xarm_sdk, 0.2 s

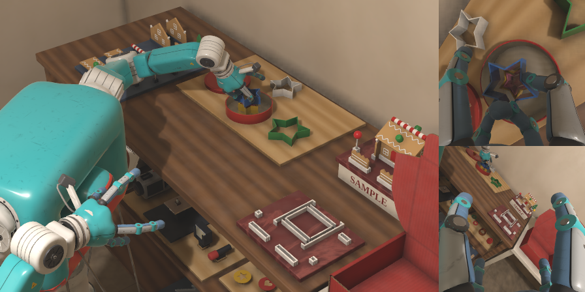R 310 -175 323, 32 91 -28, 94 -34 -5, 126, tips 0 -73 123, 72 0 123, 0 72 123, -72 0 123. L 287 642 70, 33 42 -85, 80 -60 1, 40, tips 0 27 124, 73 0 123, 0 -26 124, 17 0 79. Camera 813 -1088 1204, -27 76 -59, 95 31 -3
right.set_servo_cartesian([309.9, -174.7, 323.4, -170.6, -73.6, 61.0])
right.set_gripper_position(850)
right.move_thumb(0.0, -72.6, 123.2)
right.move_index(72.4, 0.0, 123.3)
right.move_middle(0.0, 72.4, 123.3)
right.move_ring(-72.4, 0.0, 123.3)
left.set_servo_cartesian([287.2, 642.0, 70.3, 179.2, -32.0, 53.5])
left.set_gripper_position(270)
left.move_thumb(0.0, 27.5, 123.7)
left.move_index(72.8, 0.0, 123.1)
left.move_middle(0.0, -26.0, 123.6)
left.move_ring(17.1, 0.0, 78.8)

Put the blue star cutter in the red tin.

right.set_servo_cartesian([309.9, -174.7, 323.3, -170.5, -73.6, 60.9])
left.set_servo_cartesian([287.8, 642.0, 70.3, 179.3, -31.7, 53.4])
left.set_gripper_position(171)
left.move_thumb(0.0, 19.0, 120.9)
left.move_middle(0.0, -14.3, 119.6)
left.move_ring(17.1, 0.0, 79.2)
